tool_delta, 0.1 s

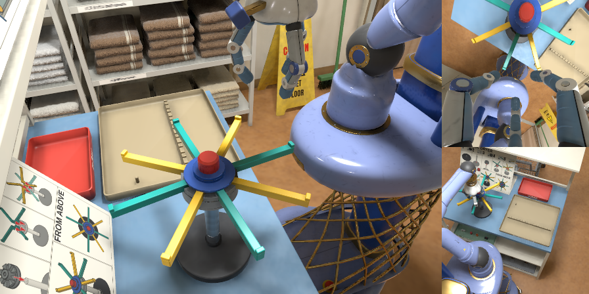R 73 256 448, -1 100 -1, -33 0 94, 60, tips 0 -38 146, 33 19 146, -33 19 146. Base. Camera 585, -1 66 75, 100 2 0

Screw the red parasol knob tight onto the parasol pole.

R497501500500499500501t500500500i500500500m501500500 B500500500
